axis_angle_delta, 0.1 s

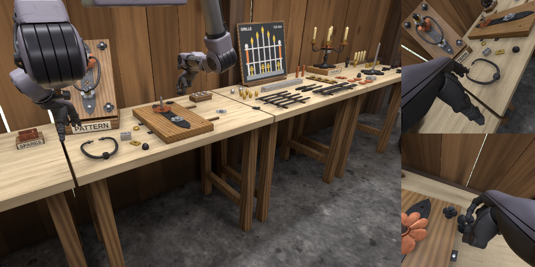R 479 -368 919, 2 25 -97, 98 -19 -3, 4, tips 14 32 109, 22 57 109, 5 45 63, -12 43 56, -28 40 51. L 160 220 973, 0 0 -100, -88 48 0, 96, tips 15 12 123, 26 -105 124, 5 -106 125, -16 -106 122, -40 -102 103. Base. Camera -742 254 1323, 77 -47 -43, -53 -85 -3

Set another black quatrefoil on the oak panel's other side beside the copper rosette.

right position: 1.2 5.2 1.0; rotation: 0.06 0.05 1.00 9.5; gripper: 0.0; thumb: 0.3 0.9 -0.5; index: -0.1 -0.8 -0.5; middle: 0.0 0.0 0.0; ring: 0.0 0.0 -0.1; little: 0.0 0.0 0.0
left position: 0.0 0.0 0.0; rotation: -0.97 -0.24 -0.04 0.1
base: 0.0 0.0 0.0
